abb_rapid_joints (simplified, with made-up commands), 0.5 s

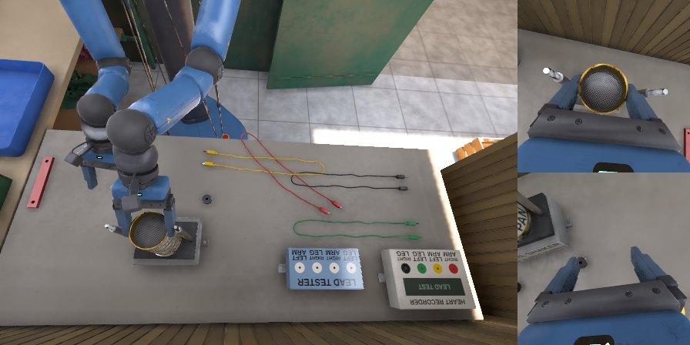R joints 1 -1 125 -14 -90 -160, 515 -277 80, 53 -25 -81, -43 -90 0, 94. L joints -35 48 72 -11 -83 -165, 695 -157 215, 59 -18 -79, -29 -96 0, 81. Torso joints 633. Camera 835 -9 780, -33 20 -92, 29 95 10
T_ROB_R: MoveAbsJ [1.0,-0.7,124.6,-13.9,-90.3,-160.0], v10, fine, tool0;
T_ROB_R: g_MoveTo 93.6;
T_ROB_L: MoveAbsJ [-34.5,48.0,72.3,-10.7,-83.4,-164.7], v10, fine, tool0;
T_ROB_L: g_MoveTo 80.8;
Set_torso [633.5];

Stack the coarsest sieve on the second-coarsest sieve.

T_ROB_L: MoveAbsJ [-34.5,47.9,72.2,-10.7,-83.3,-164.7], v10, fine, tool0;
T_ROB_L: g_MoveTo 94.0;
